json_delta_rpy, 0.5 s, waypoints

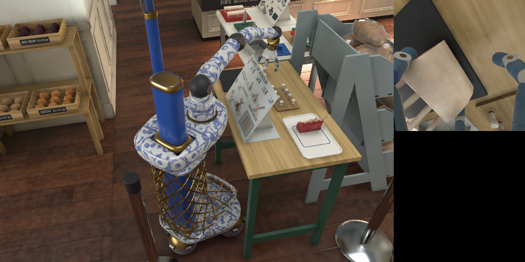R 691 -16 67, -4 12 -99, -28 -95 -10, 123, tips 0 -75 147, 53 30 147, -62 37 147. Base. Camera -966 -855 1182, 56 49 -66, 63 -78 -5

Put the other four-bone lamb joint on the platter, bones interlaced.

{"arm": {"position": {"x": 0.1, "y": 0.1, "z": 0.0}, "rotation": {"roll": -0.1, "pitch": 0.0, "yaw": 0.1}, "grip": 0.66, "thumb": {"thumb_x": 0.0, "thumb_y": 14.8, "thumb_z": 1.5}, "index": {"index_x": -10.9, "index_y": -6.0, "index_z": 0.4}, "middle": {"middle_x": 18.2, "middle_y": -13.2, "middle_z": 1.7}}, "base": {"forward": 0.0, "left": -0.2, "turn_left": 0.0}}
